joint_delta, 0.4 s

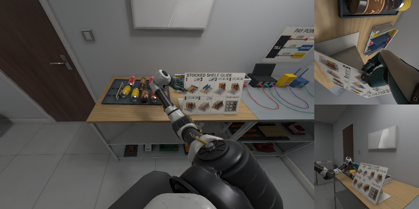R joints 35 30 75 -33 -104 -30, 395 -600 164, -72 -62 -30, 67 -54 -51, 0, tips 15 38 124, 24 51 125, 6 51 126, -10 43 56, -22 41 51. Torso joints 357. Base. Head -40 43. Camera 70 -59 602, 54 -47 -70, -64 -77 2

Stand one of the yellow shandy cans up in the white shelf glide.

R459559527565502511501t501515494i498493497m499492496r500500500l500500500 B500500500 E501500
